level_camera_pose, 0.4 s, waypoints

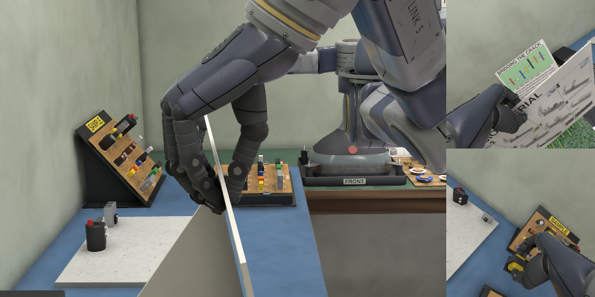R -101 365 1632, -6 100 0, -100 -6 6, 26, tips 15 25 124, 23 66 126, 7 67 125, -10 42 56, -22 42 51. L -5 153 521, 6 99 8, 100 -5 -7, 0, tips 15 -40 123, 22 -52 125, 4 -50 124, -13 -49 122, -28 -50 109. Base. Camera 531, -1 22 97, 100 3 0
R475591658494600500400494506026t500500500i500500500m500500500r500500500l500500500 L499538380506599508600495493000t500500500i500500500m500500500r500500500l500500500 B500500500

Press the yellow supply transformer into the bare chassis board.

R494602682495600501400495506011t502524492i498486496m499489495 Lt502467482i497522488m501510494r501504499
